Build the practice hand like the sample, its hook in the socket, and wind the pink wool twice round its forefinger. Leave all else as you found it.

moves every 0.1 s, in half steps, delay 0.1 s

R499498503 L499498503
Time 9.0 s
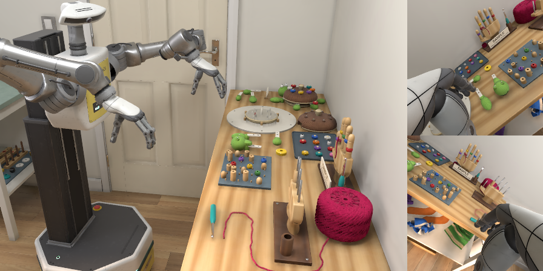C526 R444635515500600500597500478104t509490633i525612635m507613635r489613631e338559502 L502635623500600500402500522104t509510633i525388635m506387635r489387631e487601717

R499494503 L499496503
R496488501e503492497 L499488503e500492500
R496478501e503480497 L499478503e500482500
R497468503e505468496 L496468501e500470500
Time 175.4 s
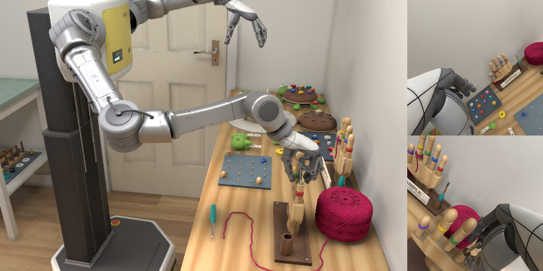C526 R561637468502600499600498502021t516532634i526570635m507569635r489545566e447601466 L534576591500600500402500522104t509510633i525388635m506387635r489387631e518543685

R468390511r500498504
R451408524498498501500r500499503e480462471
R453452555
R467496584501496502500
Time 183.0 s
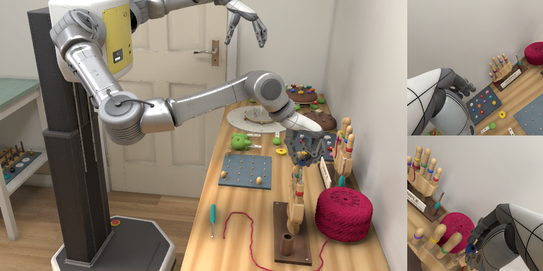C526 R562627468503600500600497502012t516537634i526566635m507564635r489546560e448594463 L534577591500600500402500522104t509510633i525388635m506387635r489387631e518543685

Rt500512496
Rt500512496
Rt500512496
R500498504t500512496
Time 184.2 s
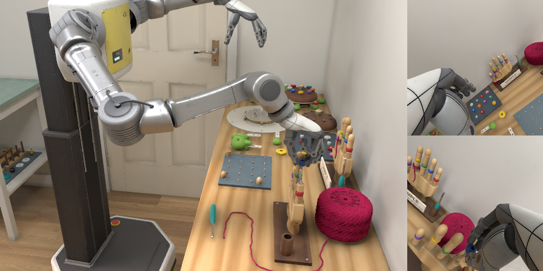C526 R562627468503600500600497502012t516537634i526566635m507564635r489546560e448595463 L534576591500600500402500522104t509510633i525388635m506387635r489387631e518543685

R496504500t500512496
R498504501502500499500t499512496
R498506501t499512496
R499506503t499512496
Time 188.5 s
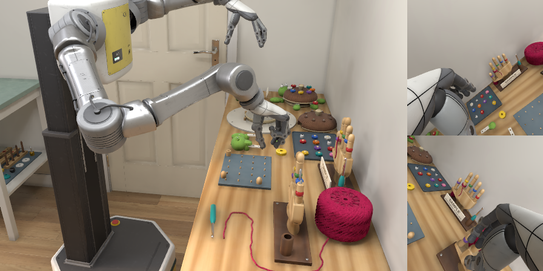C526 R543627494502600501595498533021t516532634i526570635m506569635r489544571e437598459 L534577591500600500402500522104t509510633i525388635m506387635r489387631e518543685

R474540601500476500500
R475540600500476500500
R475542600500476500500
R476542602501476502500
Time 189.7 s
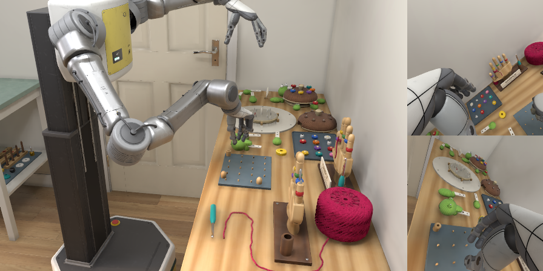C526 R528655558500600500565500576021t516532634i526570635m506569635r489544571e448619481 L534576591500600500402500522104t509510633i525388635m506387635r489387631e518543684

R475544598500476500500
R479546577500480500500
R485548549500488500500
R492536523502494499500
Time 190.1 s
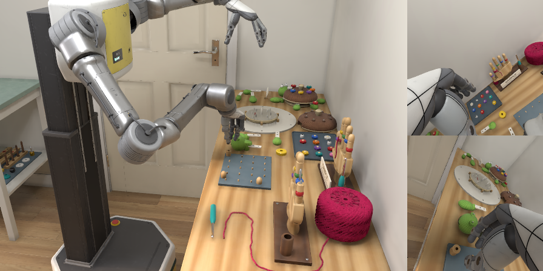C526 R523664577500600499551501586021t516532634i526570635m506569635r489544571e453625492 L534576591500600500402500522104t509510633i525388635m506387635r489387631e518543684

R495516509
hold
hold
hold
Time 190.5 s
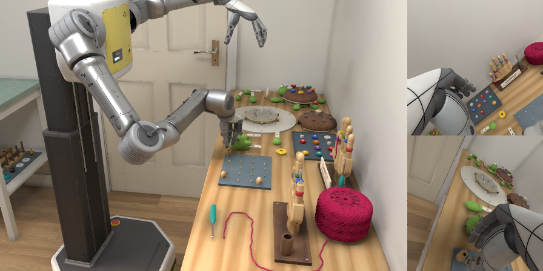C526 R522669580500600499549500587021t516532634i526570635m506569635r489544571e452627494 L534576591500600500402500522104t509510633i525388635m506387635r489387631e518543685

hold
R499498498
R499500496
hold
hold
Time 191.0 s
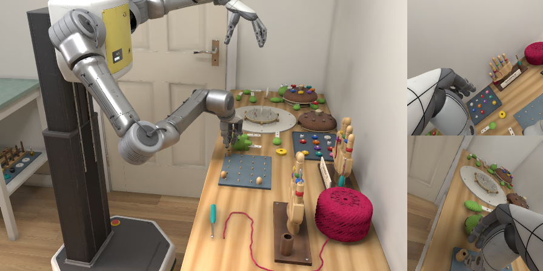C526 R522670580500600499549500587021t516532634i526570635m506569635r489544571e452627494 L534576591500600500402500522104t509510633i525388635m506387635r489387631e518543685

R498500501
R498514501
R498530501
R498538501
R496536501
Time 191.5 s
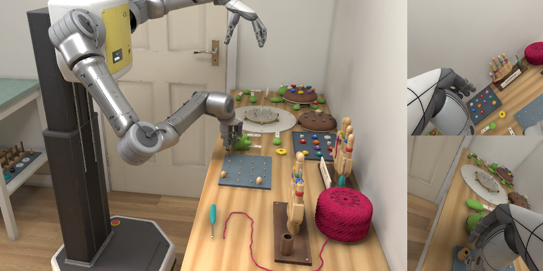C526 R522673580500600499549500587021t516532634i526570635m506569635r489544571e451628494 L534576591500600500402500522104t509510633i525388635m506387635r489387631e518543685

R496524500
R498510501t500501500i500498500m501499500
R498502501t501504500i500495500m501496500
R498502501
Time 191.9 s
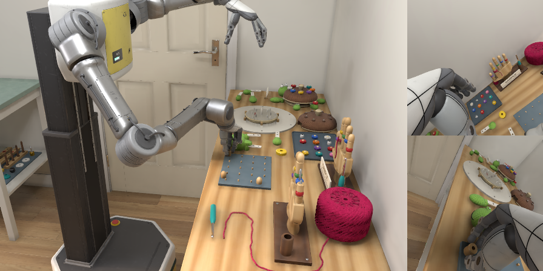C526 R522678580500600499549500587020t516532634i526569635m506569635r489544571e450629496 L534576591500600500402500522104t509510633i525388635m506387635r489387631e518543685

Rt501504500i500495500m500496500
Rt500501500i500495500m500495500
Ri499499500m499500500
Rt500506498i499498499m499499499r500500499
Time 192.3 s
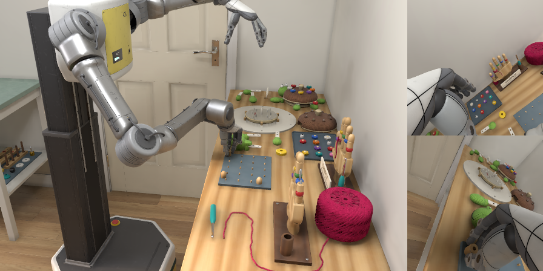C526 R522679580500600500549500587013t516535634i526564636m507564635r489544571e450630496 L534576591500600500402500522104t509510633i525388635m506387635r489387631e518543685

R497496499t501512496i499496498m500497498r500500497
R497486499t501514495i499493497m500494497
R497470499t500508498i499495498m500496498r500500497
R499444496t500507498r500500497
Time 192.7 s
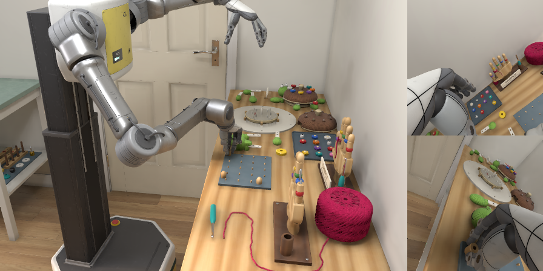C526 R522678580500600499549500587010t517538633i526564635m507564635r489544569e450629495 L534576591500600500402500522104t509510633i525388635m506387635r489387631e518543685

R501422487500504500500t500507499r500500497
R509420458500510500500t500509498i499495499r500500497
R516432427500518500500t500511497i499494498m500496499r500501497
R520446406500524500500t500512496i498493498m500495498r500501497
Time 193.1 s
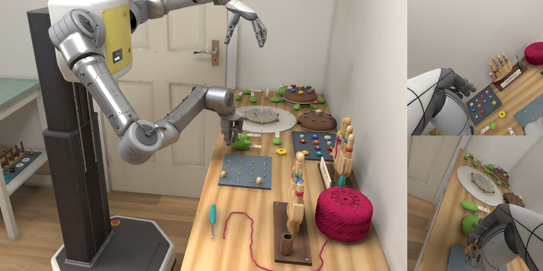C526 R523664576501600499552500586011t516537634i526564635m507564634r489544565e452624491 L534576591500600500402500522104t509510633i525388635m506387635r489387631e518543685

R522454399500526500500t500512496r500501497
R521458397500526500500t500513496i498492498m500494498r500501498
R522458399500524500500t500512496
R522458399500524500500t500512496r500502499
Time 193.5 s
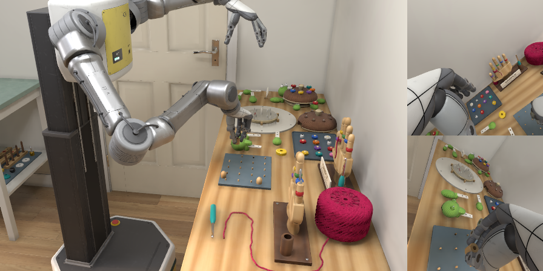C526 R528654555501600500566500575010t516538634i525564636m507564635r489545561e447618479 L534576591500600500402500522104t509510633i525388635m506387635r489387631e518543685

R522458399499526498500t500512496
R523458396499526498500t500513496
R523458396499526498500t500513496
R522458399500526500500t500513496e485474474
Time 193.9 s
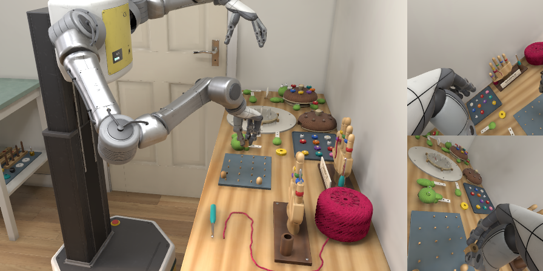C526 R534645534501600500579499562010t516537634i526564636m507564635r489547560e442612470 L534576591500600500402500522104t509510633i525388635m506387635r489387631e518543685

R523458400500526500500t500513496i499492497
R523458400499526498500t500513496
R522458399499524498500t500513496
R522458399499524498500t500513496
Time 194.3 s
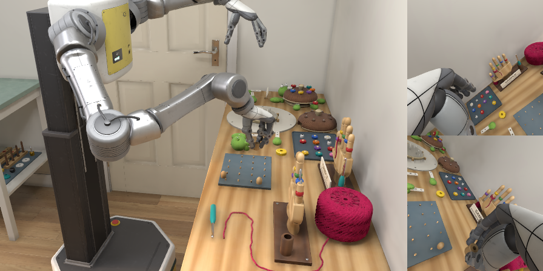C526 R539637512502600500589498546010t516537634i526563636m507564635r489547560e438606464 L534576591500600500402500522104t509510633i525388635m506387635r489387631e518543685

R522458399497526499500t499513496
R521458401498526501500t499513496
R523456400500526500500t499513496
R530458402499526498500t499513496
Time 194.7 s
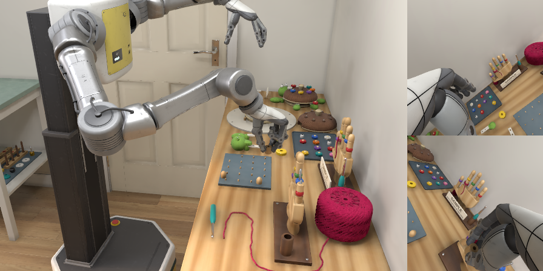C526 R544629490502600500596498528010t516537634i526563635m507564635r489547560e437599459 L533576591500600500402500522104t509510633i525388635m506387635r489387631e518543685

R538464407499528498500t499513496
R557478432499526498500t499513496
R570494459499524498500t499513496
R555514482497516499500t499513496
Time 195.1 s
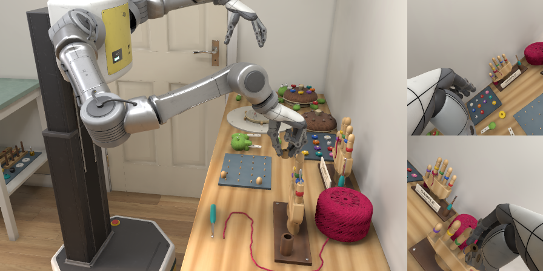C526 R553622471502600501600498510010t516537634i526563635m507563635r489547560e442593459 L533576591500600500402500522104t509510633i525388635m506387635r489387631e518543685

R531526496497508499500t499513496
R512520502t499513496
Rt499513496
Rt499513496
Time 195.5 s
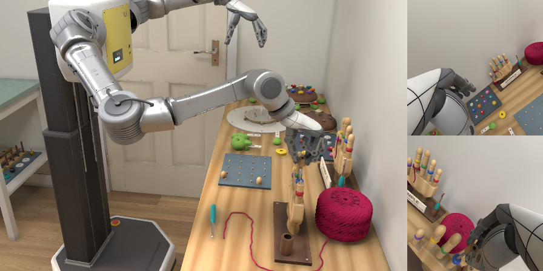C526 R562626468502600500600498502010t516537634i526563635m507563635r489547560e449594463 L534577591500600500402500522104t509510633i525388635m506387635r489387631e518543685

Rt499513496
Rt499513496
Rt499513496
R498498505t499513496
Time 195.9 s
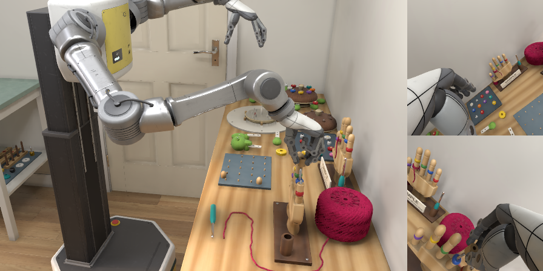C526 R561626468503600500600497502010t516537634i526563635m507563635r489547560e449594463 L533576591500600500402500522104t509510633i525388635m506387635r489387631e518543685

Rt499513496
R498496505t499513496
Rt499513496
Rt499513496
Rt499513496
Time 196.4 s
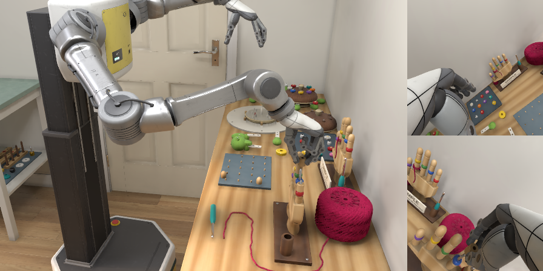C526 R562626468503600500600497502010t516537634i526563635m507563635r489547560e449594463 L534576591500600500402500522104t509510633i525388635m506387635r489387631e518543685

R497500503t499513496
R496502501t499513496
R498504501t499513496
R498506501t499513496
R497506503t498513496
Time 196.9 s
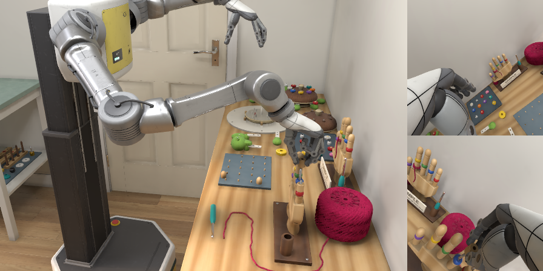C526 R562627468503600500600497502010t516537634i526563635m507563635r489547560e448595463 L533576591500600500402500522104t509510633i525388635m506387635r489387631e518543685

R497506503t498513496
R499504503t498513496
R498504501t498513496
R496504501t498513496
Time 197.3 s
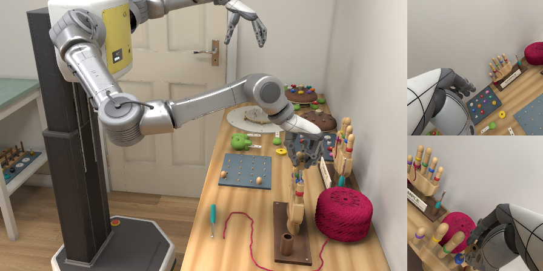C526 R562628468503600500600497502010t516537634i526563635m507563635r489547560e448595464 L534576591500600500402500522104t509510633i525388635m506387635r489387631e518543685

Rt498513496
R499498503t498513496
Rt498513496
Rt498513496
Rt498513496
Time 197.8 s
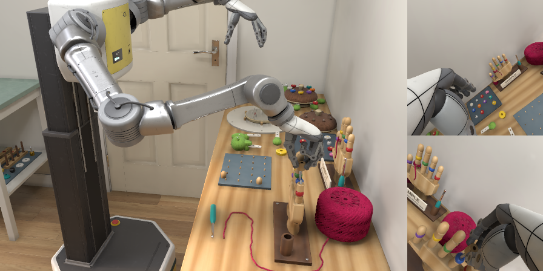C526 R562629468503600500600497502010t516537634i526563635m507563635r489547560e448596464 L534576591500600500402500522104t509510633i525388635m506387635r489387631e518543685

Rt498513496
R496496501t498513496
Rt498513496
R496496501t498513496
Rt498513496
Rt498513496
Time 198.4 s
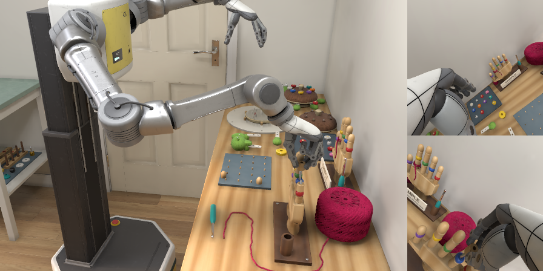C526 R561629468503600500600497502010t516537634i526563635m507563635r489547560e448596464 L534576591500600500402500522104t509510633i525388635m506387635r489387631e518543685

R498500501t498513496
R498510501t498513496
R499522503t498513496
R499528503t498513496
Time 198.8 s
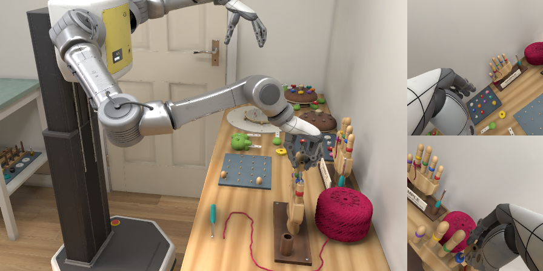C526 R561630468503600500600497502010t516537634i526563635m507563635r489547560e448596464 L534576591500600500402500522104t509510633i525388635m506387635r489387631e518543685

R498524501t498510497i499495498m500496498
R496514501t499503499i499498499m500499499
R496506501t500499500i500501500m500501500
hold
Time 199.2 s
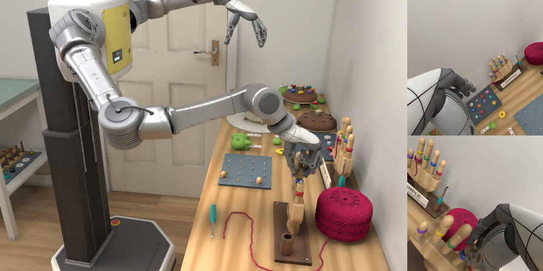C526 R561635468503600500600497502011t516537634i526564635m507564635r489547560e448599465 L534576591500600500402500522104t509510633i525388635m506387635r489387631e518543685

Rt500499500m500501500
Rt500499500i500501500
Rt500497500i500503500m500503500
Rt499496500i500504500m500504500
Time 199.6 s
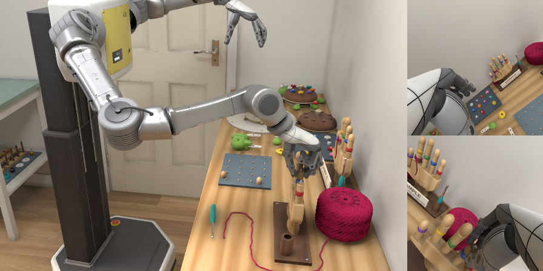C526 R561635468503600500600497502014t516535634i527565636m507565635r489547560e447599465 L534576591500600500402500522104t509510633i525388635m506387635r489387631e518543685

R499492503t500498500
R499470503t500499500i499502500r500498505
R495442504r500497507
R479416506r500497507
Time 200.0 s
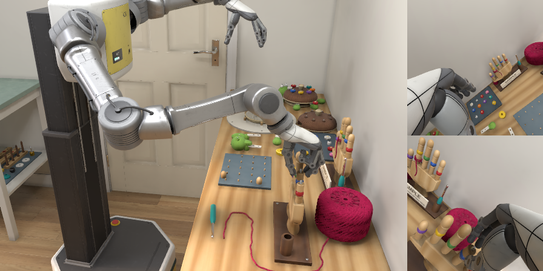C526 R561633468503600500600497502021t516532634i526569636m507569635r489546561e448598464 L534576591500600500402500522104t509510633i525388635m506387635r489387631e518543685

R462406513r500499505
R444426531498498501500r500500504
R431462553499496503500r500500503
R434508572501496502500
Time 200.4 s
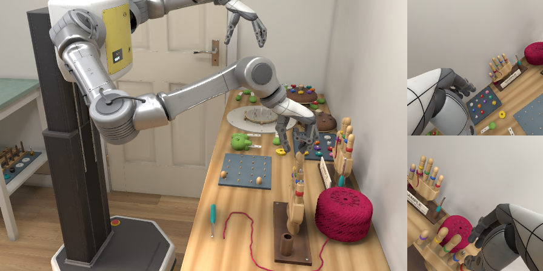C526 R555617471503600499600497502021t516532634i526570636m507569635r489544569e444592459 L533576591500600500402500522104t509510633i525388635m506387635r489387631e518543685

R445544584
R454562589501496504500
R456564589
R456564589
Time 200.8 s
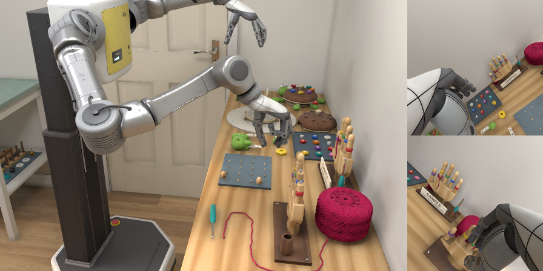C526 R543623487502600499600498505021t516532634i526570636m507569635r489544571e436599459 L533576591500600500402500522104t509510633i525388635m506387635r489387631e518543685

R454564589501498502500
R453562588501496502500
R455562587
R457564586501496502500
